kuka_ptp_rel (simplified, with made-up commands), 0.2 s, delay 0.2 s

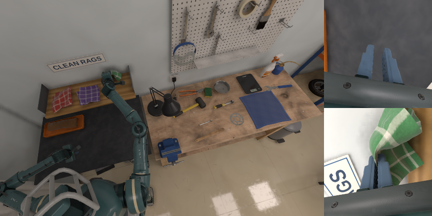R joints 106 13 -89 45 -122 46 -48, 794 -134 430, 93 4 -37, -37 -2 -93, 3. L joints 85 65 -95 131 61 -78 -15, 415 241 109, 38 3 -93, -92 -8 -38, 16. Torso joints 474. Base. Camera 30 -377 1218, 47 -6 -88, -20 -98 -4

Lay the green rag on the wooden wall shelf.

R: PTP_REL {A1 0.39, A2 2.29, A3 -0.11, A4 4.81, A5 0.30, A6 2.76, A7 1.53}
R: GRIP(0.5)
